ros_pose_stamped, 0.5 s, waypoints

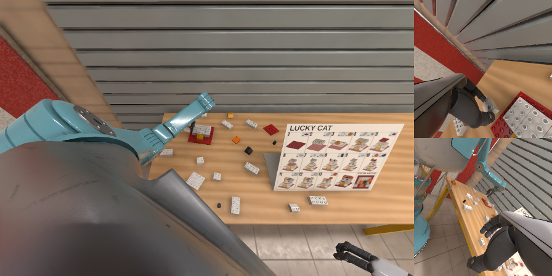R 343 -230 151, 3 17 -99, 17 97 17, 60, tips 15 10 125, 21 84 126, 4 85 125. L 404 502 72, 1 0 -100, 44 -90 1, 16, tips 15 -25 125, 15 -66 126, 7 -44 65. Base. Head 45 52. Camera 101 53 660, 43 44 -79, 71 -71 0
right_pose: {position: {x: 0.3431, y: -0.2297, z: 0.1513}, orientation: {x: 0.086, y: 0.992, z: 0.086, w: 0.009}}
right_gripper: {position: 0.0596}
right_thumb: {thumb_x: 0.0151, thumb_y: 0.0096, thumb_z: 0.1246}
right_index: {index_x: 0.0212, index_y: 0.0836, index_z: 0.1256}
right_middle: {middle_x: 0.0041, middle_y: 0.0847, middle_z: 0.1254}
left_pose: {position: {x: 0.4036, y: 0.5025, z: 0.0721}, orientation: {x: 0.974, y: 0.227, z: 0.002, w: 0.002}}
left_gripper: {position: 0.0156}
left_thumb: {thumb_x: 0.0152, thumb_y: -0.0246, thumb_z: 0.1245}
left_index: {index_x: 0.0154, index_y: -0.0662, index_z: 0.1258}
left_middle: {middle_x: 0.0069, middle_y: -0.0440, middle_z: 0.0647}
base: {forward: 0.0000, left: 0.0000, turn_left: 0.000}
head: {pan: 0.786, tilt: 0.908}

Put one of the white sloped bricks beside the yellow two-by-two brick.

right_pose: {position: {x: 0.3427, y: -0.2294, z: 0.1515}, orientation: {x: 0.086, y: 0.992, z: 0.087, w: 0.009}}
right_thumb: {thumb_x: 0.0147, thumb_y: 0.0094, thumb_z: 0.1246}
right_index: {index_x: 0.0211, index_y: 0.0838, index_z: 0.1257}
right_middle: {middle_x: 0.0041, middle_y: 0.0848, middle_z: 0.1254}
left_pose: {position: {x: 0.4039, y: 0.4768, z: 0.0594}, orientation: {x: 0.954, y: 0.301, z: 0.001, w: 0.002}}
left_gripper: {position: 0.0011}
left_thumb: {thumb_x: 0.0161, thumb_y: -0.0348, thumb_z: 0.1225}
left_index: {index_x: 0.0167, index_y: -0.0558, index_z: 0.1233}
left_middle: {middle_x: 0.0069, middle_y: -0.0450, middle_z: 0.0627}
base: {forward: 0.0000, left: -0.0001, turn_left: 0.000}
